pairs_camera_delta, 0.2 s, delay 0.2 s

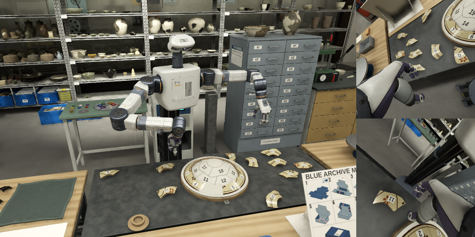R -27 190 1423, 6 94 33, -28 -30 91, 48, tips 15 15 124, 23 78 125, 6 78 126, -10 40 66, -21 40 59. L 505 6 1558, -13 74 66, -42 -64 64, 54, tips 15 -12 124, 24 -81 125, 6 -81 126, -10 -40 66, -21 -39 59. Base. Camera 849, -2 -92 -40

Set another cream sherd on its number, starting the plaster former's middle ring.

R: position x=-37 y=+15 z=-6 rotation rx=+3.0 ry=-1.4 rz=+0.5 grip=-1 thumb thumb_x=+0 thumb_y=+0 thumb_z=+0 index index_x=+0 index_y=+0 index_z=+0 middle middle_x=+0 middle_y=-1 middle_z=+0 ring ring_x=+0 ring_y=+0 ring_z=+0 little little_x=+0 little_y=+0 little_z=+0 | L: position x=+0 y=+0 z=+0 rotation rx=+0.0 ry=+0.0 rz=+0.0 grip=+1 thumb thumb_x=+0 thumb_y=+0 thumb_z=+0 index index_x=+0 index_y=+0 index_z=+0 little little_x=+0 little_y=+0 little_z=+0 | base forward=+0 left=+0 turn_left=+0.0
